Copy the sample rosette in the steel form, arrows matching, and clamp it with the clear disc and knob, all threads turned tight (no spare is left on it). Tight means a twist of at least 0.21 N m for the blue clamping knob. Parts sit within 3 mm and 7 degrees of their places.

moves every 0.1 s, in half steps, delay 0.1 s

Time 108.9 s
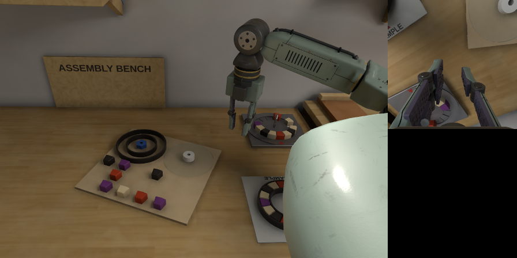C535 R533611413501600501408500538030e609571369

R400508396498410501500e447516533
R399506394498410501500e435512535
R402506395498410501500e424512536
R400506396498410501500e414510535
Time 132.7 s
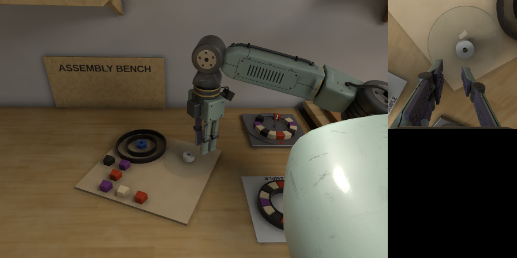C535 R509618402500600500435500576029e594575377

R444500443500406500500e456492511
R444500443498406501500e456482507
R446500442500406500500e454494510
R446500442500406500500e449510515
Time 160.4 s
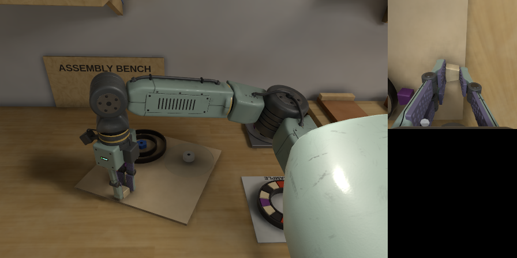C535 R462627370500600500464500407021e550582384

R500486500e501486497
R501472502500504500500
R513462512500524500500
R528460524500548500500
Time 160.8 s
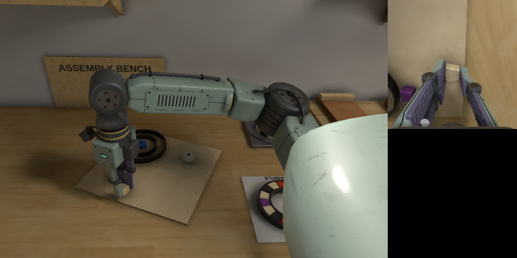C535 R462625370500600500463500407021e550580383

R548468541500572500500e551472499
R562484551499588498500e564474499
R570494559499598498500e572478497
R569500557499598498500e572482495
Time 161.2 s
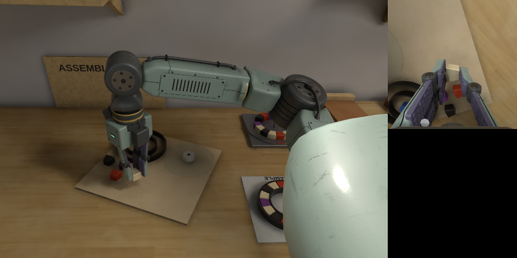C535 R471618377500600500426500433021e559575383

R569500557500598500500e570482491
R568498558500596500500e566482489
R568498559500598500500e563482486
R568498558501598497500e557482484
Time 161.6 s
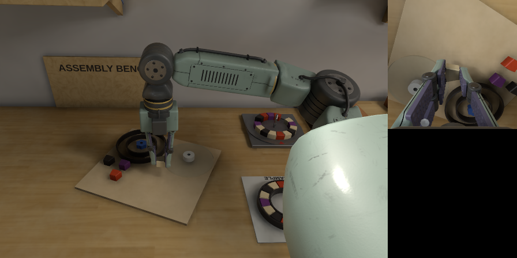C535 R485618389499600500400499497021e574571381

R570500559501598497500e556482483
R570500559500598500500e551480481
R569500557500598500500e550480479
R569500557502596499500e544482480
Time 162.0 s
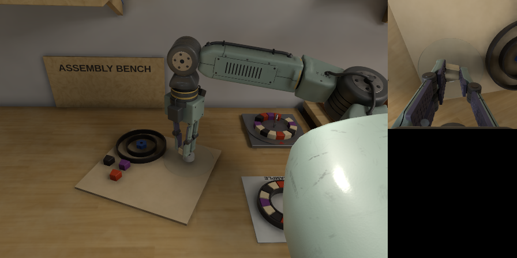C535 R499618401500600500421500561021e586568378

R568498558502596499500e541504488
R568498558500598500500e537516493
R570500559500598500500e534504487
R568500558499596498500e528490484
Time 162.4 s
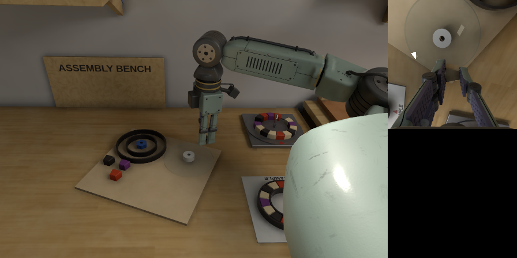C535 R513618413500600500479500598021e595568375

R569498557501598497500e525484483
R569498557502598499500
R568500558502598499500e521512494
R568500559500598500500e517518498
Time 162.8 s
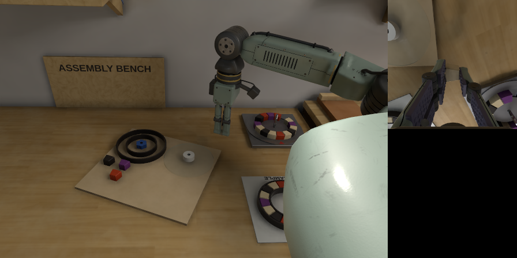C535 R528618424500600500546500589021e600565372

R568502559500598500500e512504496
R570498559502598499500e507488492
R568498555502596499500e504490494
R568500555502596499500e498496501
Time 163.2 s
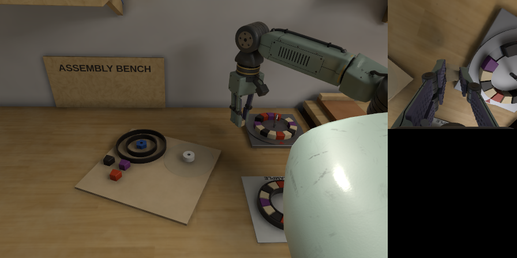C535 R542618436500600500592500539021e603567371

R560504552502588499500e496500502
R551506543502572499500e495500503
R535508529502550499500
R520510517500530500500
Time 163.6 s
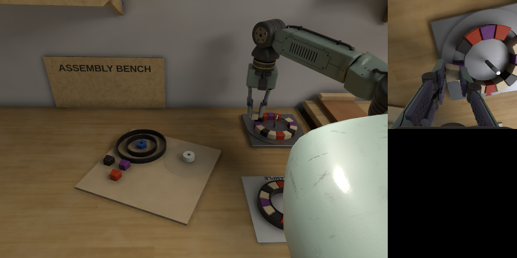C535 R555618447500600500598500478021e602567371

R508510507500512500500
hold
hold
hold
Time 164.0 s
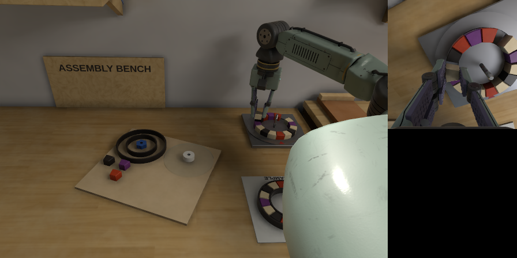C535 R557620449500600500594500465021e602567371

hold
R497506499
R497512499
R500524500
R500530500500502500500
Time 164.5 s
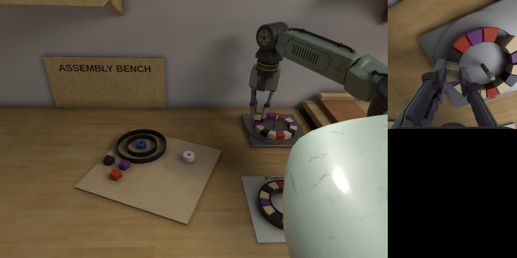C535 R557621449500600500594500465021e603568371

R500528500
R500518500
R500508500
hold
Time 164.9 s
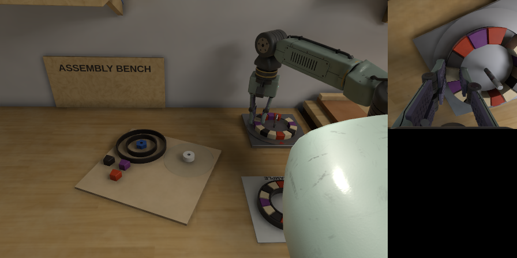C535 R557626449500600500593500464021e604571372

hold
R499500498500500500510
R499500498500500500508
R500500500
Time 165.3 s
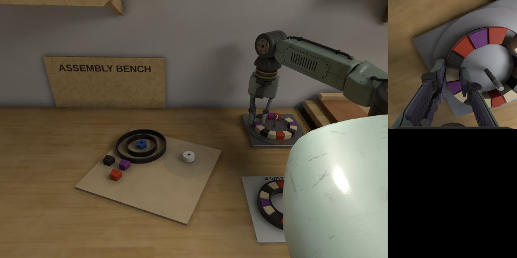C535 R557626449500600500593500464025e604571372

hold
R500494500
R500482500500498500500
R494470496500488500500e494482496
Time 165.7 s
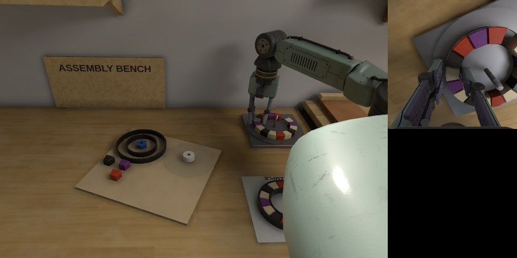C535 R557626449500600500593500464029e604571372

R480464492500470500500e488480499
R462468483500448500500e487486502
R445478476500428500500e487496505
R432490467500414500500e484502508
